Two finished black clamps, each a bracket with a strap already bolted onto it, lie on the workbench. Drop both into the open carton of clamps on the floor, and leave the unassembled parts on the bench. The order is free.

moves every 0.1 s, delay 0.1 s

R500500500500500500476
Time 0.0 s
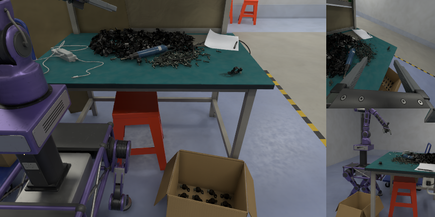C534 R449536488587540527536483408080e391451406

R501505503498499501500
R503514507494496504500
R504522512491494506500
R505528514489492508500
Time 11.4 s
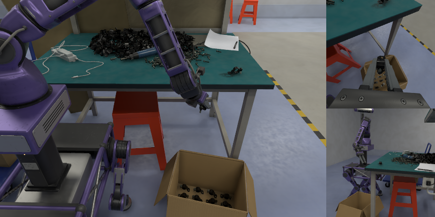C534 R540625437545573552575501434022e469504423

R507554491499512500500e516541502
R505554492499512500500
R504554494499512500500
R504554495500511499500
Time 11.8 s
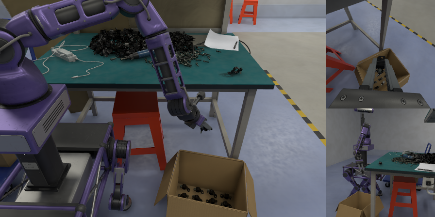C534 R543649433553573543562501422022e475523425

R504554495500509499500
R503554496499506500500e505550497
R503554497
R503554496
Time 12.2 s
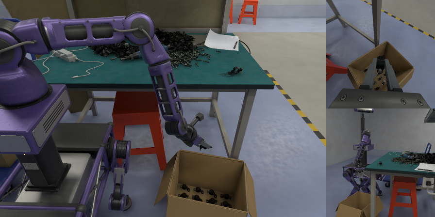C534 R544673431557573537554500416022e477546424

R503554496
R503553496
R503552496e489556480
R503550496
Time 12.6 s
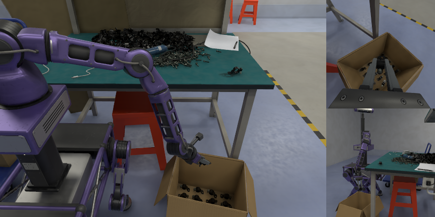C534 R546697429557574537554500416022e474571418

R503541497
R502530498500500500534
R501515499
hold
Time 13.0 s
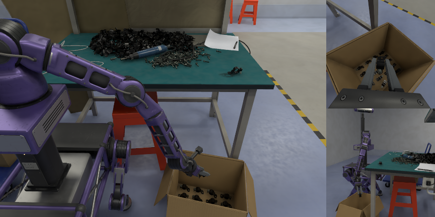C534 R546711428557574537554500416041e467588412

hold
hold
hold
hold
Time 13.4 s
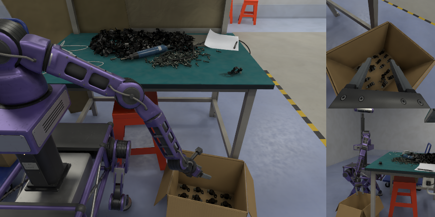C534 R546711428557573537554500416056e467588412

hold
R501484501
R501467502
R502455503e520448518
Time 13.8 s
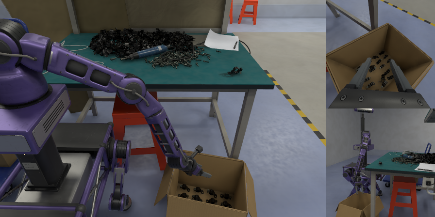C534 R547704429557573537554500416056e471579415

R501450503500501500500e518444516
R501446504501503499500e513445517
R501446504501504498500e507446517
R502446503501505498500e503448516
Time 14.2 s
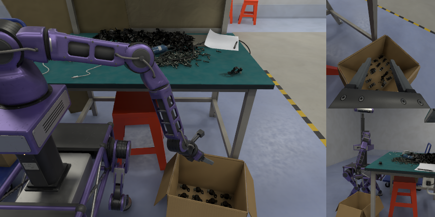C534 R547681430560572535551500414056e477555423

R503446502501506498500e500449514
R503447502501506498500
R502447502500505498500
R502447503500505498500e491452510
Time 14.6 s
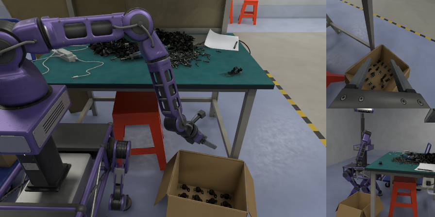C534 R548657431565570531544499410056e475532429

R502447503501505498500e490453505
R502447503501505498500e487454504
R503447504501505498500e484456505
R504448507501505498500e481457506
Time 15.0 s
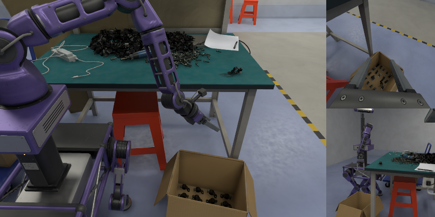C534 R549633432569567526536499407056e469512432

R505449510501506498500e479460506
R507450516501506498500e477464508
R509453521500505498500e476469510
R511458528500505498500e476477514
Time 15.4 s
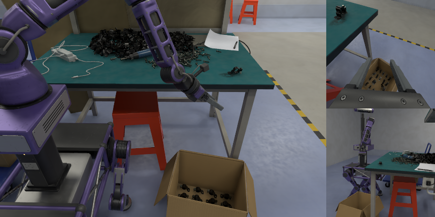C534 R552611439574564521528499404056e459495435

R513463534501506497500e478485518
R515470539501506497500e480495523
R517476543500505498500e482505529
R518485546500505498500e484515533
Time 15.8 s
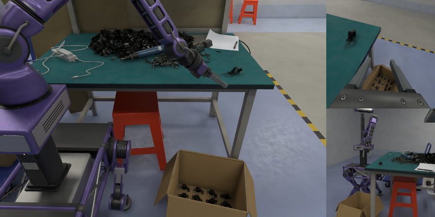C534 R559597456577562515520499402056e451492445

R519490548501506497500
R519497548501506497500
R519500549501505498500
R519503548501505498500
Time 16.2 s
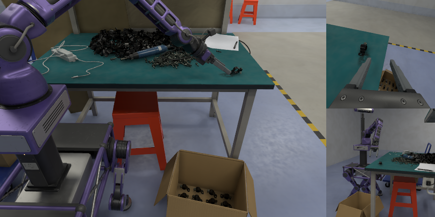C534 R567595477580559509512500401056e446506460

R517505545501505497500
R513505537
R509503526
R505501513
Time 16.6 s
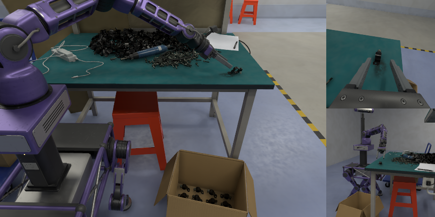C534 R573597493582557506507500400056e445523468

hold
R501500500
hold
R500500500
R501501500500500501486
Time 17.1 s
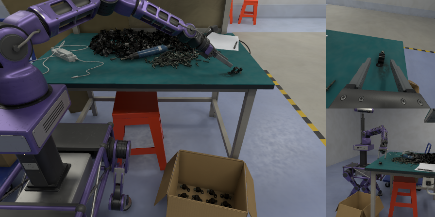C534 R574597494582557506507500400056e445524468

R509506499499500504500
R518512498499500506500
R523517498499500505500
R523518500500500503500
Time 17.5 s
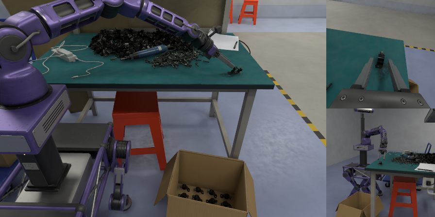C534 R579601494578562505507500400042e454530461

R519516500
R514510500
R507505501
R502502501500500500500
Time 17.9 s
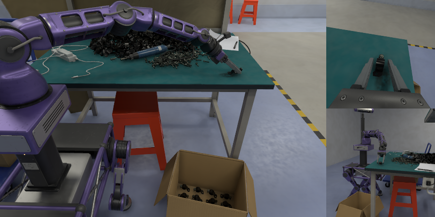C534 R586606494577563505507500400042e461541455

hold
R501499500500500500460
R501499500500500500460
R500500500500500500463
